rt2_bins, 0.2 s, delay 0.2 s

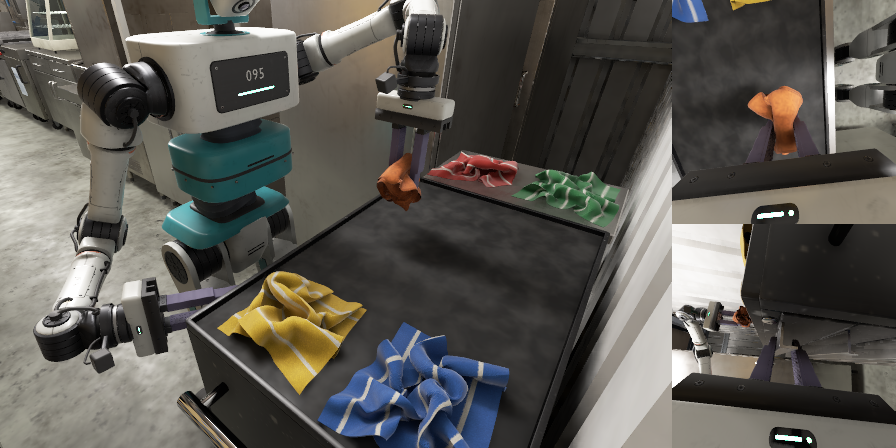R 335 -262 915, 50 86 -7, -4 -6 -100, 27. L 482 59 1066, 0 -5 -100, -100 0 0, 29. Base. Camera 780 -538 1382, -52 67 -53, 79 61 0

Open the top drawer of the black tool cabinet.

0 125 128 128 128 128 128 255 128 128 128 128 128 128 199 128 128 128
